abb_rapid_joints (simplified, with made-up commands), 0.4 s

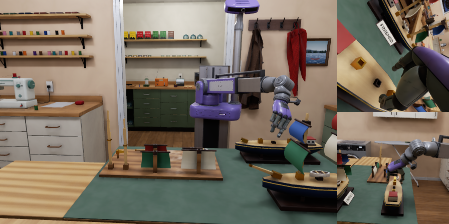R joints -42 96 155 -33 -71 23, 643 396 123, 8 -34 -94, 96 26 -1, 34, tips 15 11 122, 15 84 123, 7 36 87, -9 31 78, -18 32 70. Torso joints 615. Base. Camera 1688 287 406, -92 -33 -20, -34 94 0
MoveAbsJ [-41.5,95.7,155.4,-32.9,-70.8,23.3], v10, fine, tool0;
g_MoveTo 34.2;
Set_thumb [14.9,10.9,122.0];
Set_index [15.5,84.0,122.9];
Set_middle [6.5,36.2,86.7];
Set_ring [-8.5,31.1,78.4];
Set_little [-18.1,32.1,70.1];
Set_torso [615.4];
Set_base [0.0,0.0,0.0];

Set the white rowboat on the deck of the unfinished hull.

MoveAbsJ [-30.6,96.3,109.0,-22.2,-64.2,14.5], v500, fine, tool0;
g_MoveTo 34.5;
Set_thumb [15.0,10.8,122.0];
Set_index [15.4,84.0,123.1];
Set_middle [6.4,36.3,86.5];
Set_ring [-8.4,30.8,77.4];
Set_little [-17.9,32.2,70.6];
